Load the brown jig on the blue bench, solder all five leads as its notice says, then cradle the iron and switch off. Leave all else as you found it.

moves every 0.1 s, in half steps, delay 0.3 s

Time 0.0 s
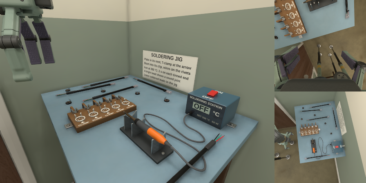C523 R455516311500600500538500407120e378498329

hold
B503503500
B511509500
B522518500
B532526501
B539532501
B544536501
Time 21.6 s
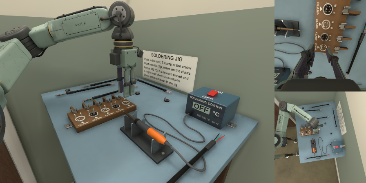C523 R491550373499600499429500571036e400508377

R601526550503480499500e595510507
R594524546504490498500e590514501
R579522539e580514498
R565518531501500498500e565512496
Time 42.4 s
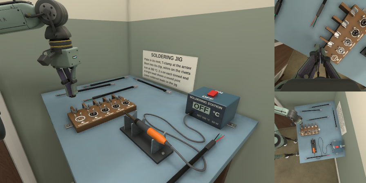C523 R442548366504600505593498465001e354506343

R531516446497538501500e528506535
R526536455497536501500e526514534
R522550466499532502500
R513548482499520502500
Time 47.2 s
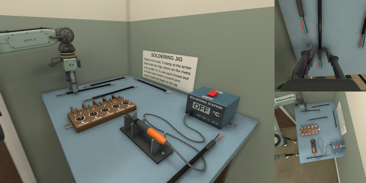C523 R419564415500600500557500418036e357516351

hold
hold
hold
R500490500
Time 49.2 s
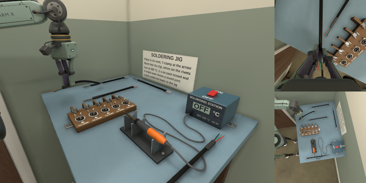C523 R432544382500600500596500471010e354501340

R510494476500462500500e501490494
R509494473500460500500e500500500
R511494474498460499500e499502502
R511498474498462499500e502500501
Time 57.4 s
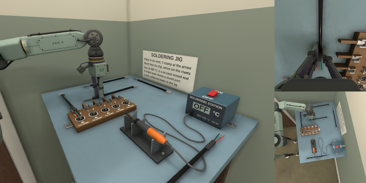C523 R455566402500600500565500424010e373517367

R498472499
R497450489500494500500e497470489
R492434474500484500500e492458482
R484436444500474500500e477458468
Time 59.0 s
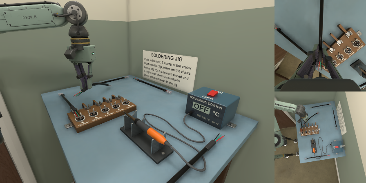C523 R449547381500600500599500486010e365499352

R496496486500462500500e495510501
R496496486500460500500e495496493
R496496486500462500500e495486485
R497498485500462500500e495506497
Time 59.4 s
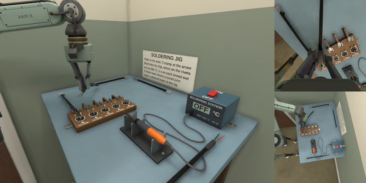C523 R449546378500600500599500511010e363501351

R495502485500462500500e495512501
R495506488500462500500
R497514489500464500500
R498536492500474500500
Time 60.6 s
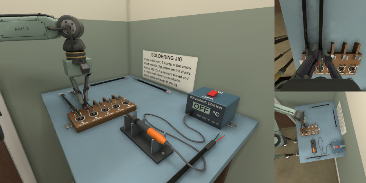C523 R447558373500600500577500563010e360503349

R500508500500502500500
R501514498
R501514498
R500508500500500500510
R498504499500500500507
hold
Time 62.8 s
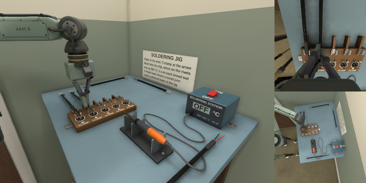C523 R451559368500600500578500563000e362502351

hold
R502512501
R502496501500502500510
R506474501500512500504e507488500
R514450499500522500500
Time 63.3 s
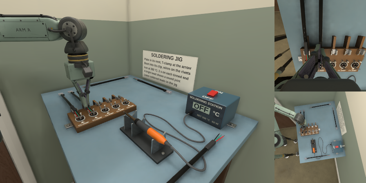C523 R451559368500600500578500563000e362502351

R527446497500532500500
R540456498500538500491
R545468498500538500500
R549476499500538500500
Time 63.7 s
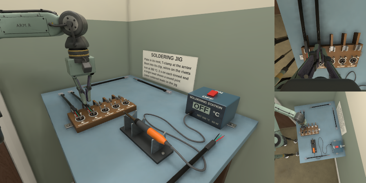C523 R452554368500600500583500556009e364501351

R550482497500538500500
R550486497500538500500
R550490497500538500500e549496531
R550492497500538500500
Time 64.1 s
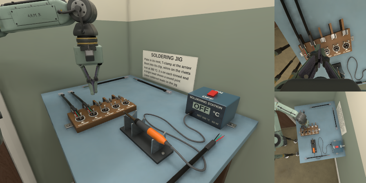C523 R462546367500600500595500530000e373499359

R552494498501540498500
R552494498501540498500
R550496497500538500500
R550496497500538500500
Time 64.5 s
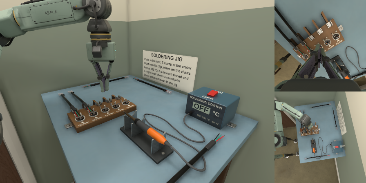C523 R473543367500600500600500502000e384499366

R550498497500538500500
R550498497500538500500e552504519
R550498497501538498500e552502514
R550496497501538498500e552506514
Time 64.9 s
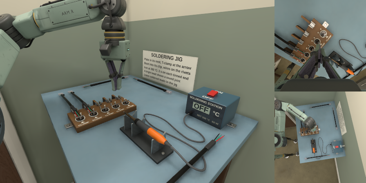C523 R482542366500600500597500477000e396501373

R552496498500540500500e556508514
R552498498500538500500e555510513
R550498497501538498500e552508510
R549498496501538498500
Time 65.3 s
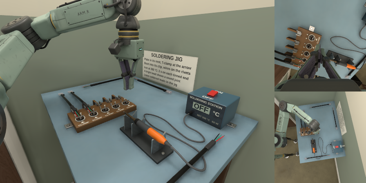C523 R495542366500600500585500447000e407502377

R550496497500538500500
R552496498500538500500
R550496497501538498500
R550498497501538498500
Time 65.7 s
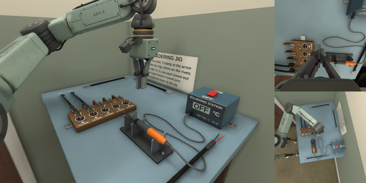C523 R506541365500600500566500425000e419504379

R550498497500538500500e550504497
R550498497500538500500e550500494
R550496497501540498500
R550496497501538498500
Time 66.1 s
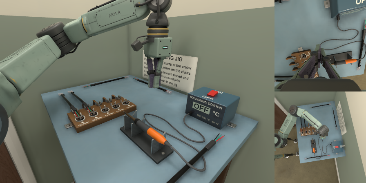C523 R515540365500600500545500411000e432506380

R552496498500538500500
R550498497500538500500
R550498497501538498500
R550498497501538498500e547498483
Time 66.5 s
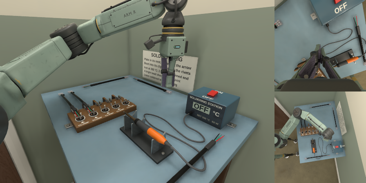C523 R528540364500600500514500401000e443507378

R550498497501538498500
R550496497501538498500
R550496497500538500500
R550498497500538500500
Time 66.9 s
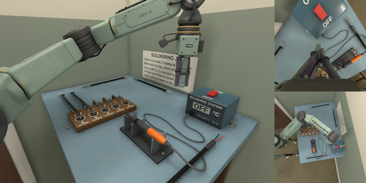C523 R539539363500600500485500401000e454508375

R550500497501538498500
R550500497501538498500
R550502497501538498500e548496470
R550504497501538498500e544494468
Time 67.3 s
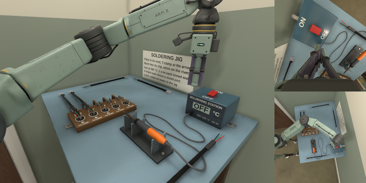C523 R550538363499600499457499410000e465508370

R548504498501536498500
R540508498500532500500
R526514499500520500500
R513518498501510498500
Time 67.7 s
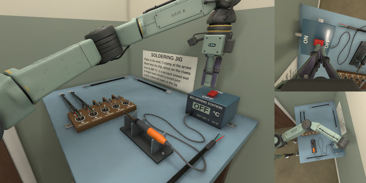C523 R561539362500600499434499425000e476508364

R504518500501504498500
R500520500
R500518500
R500518500500500500500
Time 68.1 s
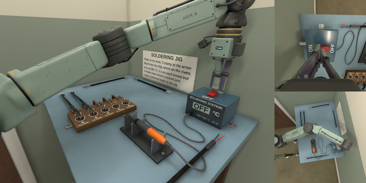C523 R567541362499600499423499436000e481509360

hold
hold
R500500500
R500488500
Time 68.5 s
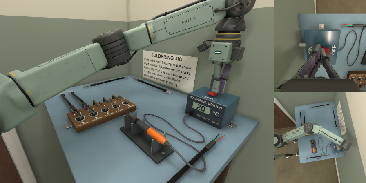C523 R567544362500600500422500437000e481511361

R498460499
R494438503500498500524
R464452523500488500500e470472512
R432484546500476500500e430486549
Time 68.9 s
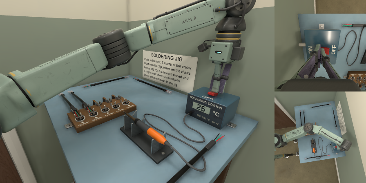C523 R567544362500600500422500437000e481511360

R409504560500468500500
R406512561500466500500
R405516563500466500500e400500553
R406518561500466500500e395486541
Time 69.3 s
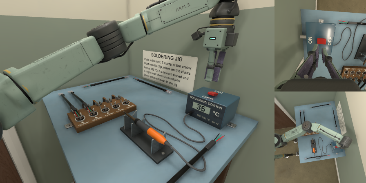C523 R559534367500600500428500431013e475506363

R405520560500466500500e399492534
R407520559499466502500e405506528
R406520561499466502500e412510523
R407520559500468500500e411510518
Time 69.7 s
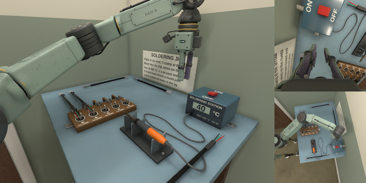C523 R539537380501600501447501415024e453506375

R407520559500468500500e414510512
R406520561501466503500e417510507
R406522561501466503500e422512503
R409522560500468500500e422512499
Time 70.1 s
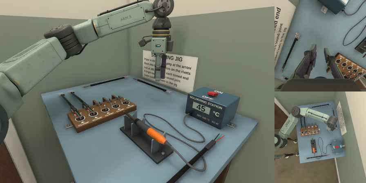C523 R522541391501600501467501406024e433507380

R409522560500468500500e426514496
R409520560502468501500e432510493
R406522561502466501500e436508490
R410520559502468501500e442512489
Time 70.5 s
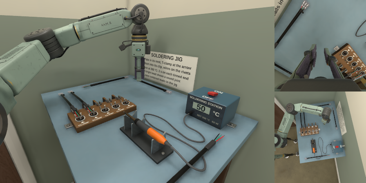C523 R499546406501600501494502400024e415510381

R407522559502466501500e444514488
R407522559500468500500e450510487
R409520560500468500500e456510488
R409520560502468501500e460510488
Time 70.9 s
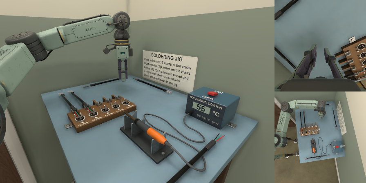C523 R482550417500600502516502401024e401512379

R406522561501466503500e467512490
R411522557501468503500e470510487
R422518550502472501500e477506491
R436514542502478501500e483506493
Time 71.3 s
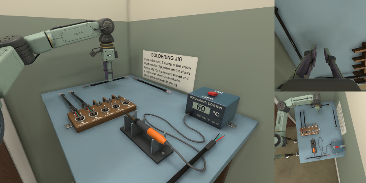C523 R459555432499600503542502409024e390515376

R458508529502484501500
R474506517502490501500
hold
R496502502
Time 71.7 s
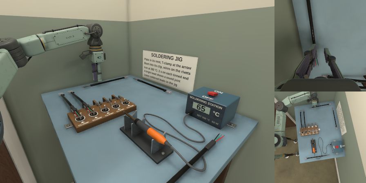C523 R442559443498600502560503420024e386517374

hold
hold
R503512499500498500500
R503526499500496500500
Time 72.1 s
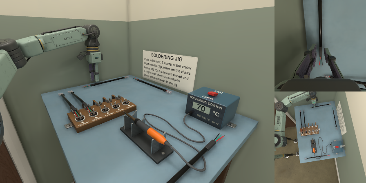C523 R439560445498600503564504423024e385518374

R500528500500496500500
R500520500
R500512500
hold
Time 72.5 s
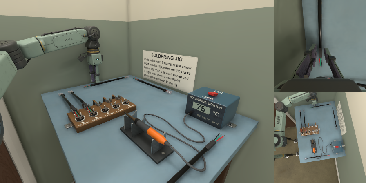C523 R439563445498600503565504424024e385519374

R500502500
R500500500500500500476
hold
hold
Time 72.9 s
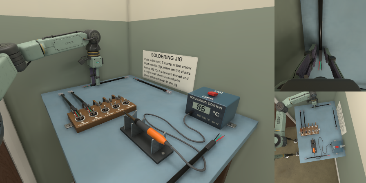C523 R439566445498600503566504425024e384521374

hold
hold
hold
hold
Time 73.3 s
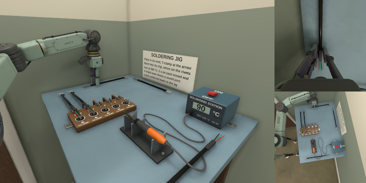C523 R439566445498600503566504425012e384521374

hold
hold
hold
R501488498
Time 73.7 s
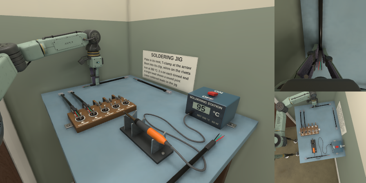C523 R439566445498600503566504425010e384521374

R502474497500498500500
R507454488500494500500e503470495
R518444473498486499500
R536448447498476499500
